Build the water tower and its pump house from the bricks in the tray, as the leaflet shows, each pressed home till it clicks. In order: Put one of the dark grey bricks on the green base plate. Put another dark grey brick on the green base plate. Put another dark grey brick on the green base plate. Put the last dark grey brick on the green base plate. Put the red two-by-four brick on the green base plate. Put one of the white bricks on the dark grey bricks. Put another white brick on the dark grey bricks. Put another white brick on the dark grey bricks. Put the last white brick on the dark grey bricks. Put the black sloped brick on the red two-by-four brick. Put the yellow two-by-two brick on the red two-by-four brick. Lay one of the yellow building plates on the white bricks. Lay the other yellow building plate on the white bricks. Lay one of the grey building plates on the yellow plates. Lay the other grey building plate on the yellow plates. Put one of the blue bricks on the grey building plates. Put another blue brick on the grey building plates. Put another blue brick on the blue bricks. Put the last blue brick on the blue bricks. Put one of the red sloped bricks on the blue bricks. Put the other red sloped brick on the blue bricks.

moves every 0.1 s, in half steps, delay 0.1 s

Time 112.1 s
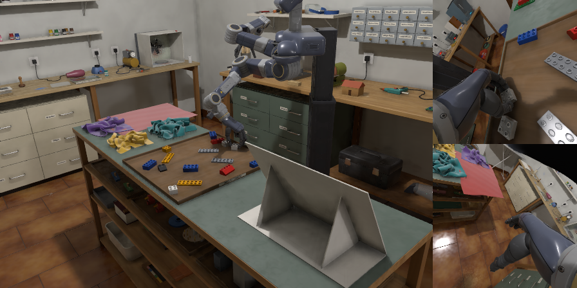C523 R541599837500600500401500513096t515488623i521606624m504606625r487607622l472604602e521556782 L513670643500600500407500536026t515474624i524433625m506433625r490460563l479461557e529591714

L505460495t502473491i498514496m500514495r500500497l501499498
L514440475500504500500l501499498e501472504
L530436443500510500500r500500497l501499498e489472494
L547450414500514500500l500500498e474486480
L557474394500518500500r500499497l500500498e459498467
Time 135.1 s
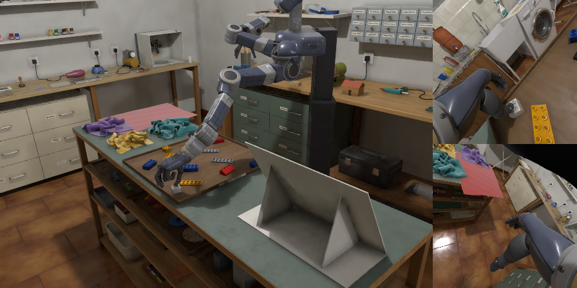C523 R541598837500600500401500513096t515488623i521606624m504606625r487607622l472604602e521557782 L447665548482598495595519526038t515479624i524426625m507426626r490460566l478460559e508588619

L505492503
L504484501t500506500i500498500m500498499e498488500
L504474501501500496500t500503500m500498500e498482498
L509470502504500491500t500500499
L513476506505500485500
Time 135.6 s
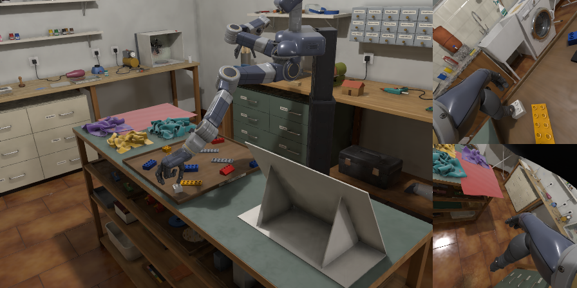C523 R541598837500600500401500513096t515488623i521606624m504606625r487607622l472604602e521557782 L448661549485599496595516526044t515483625i524424625m507424625r490460566l478460559e507584620

L519482505505500481500t500499500
L522488506505500481500
L523494506505500485500
L515498505502500491500
hold
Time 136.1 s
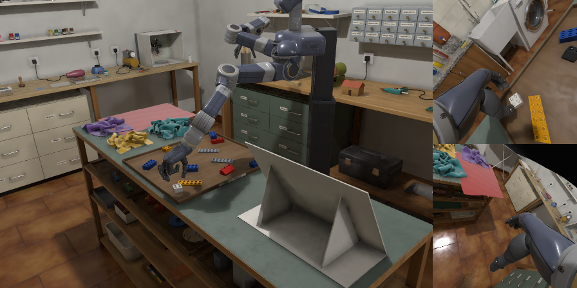C523 R541598837500600500401500513096t515488623i521606624m504606625r487607622l472604602e521557782 L453658550499600500596501527044t515483625i524424625m507424626r490460566l478460559e506583621

hold
hold
L506524501500492498500
L509548502500486498500
L505552503500488500500e500524502
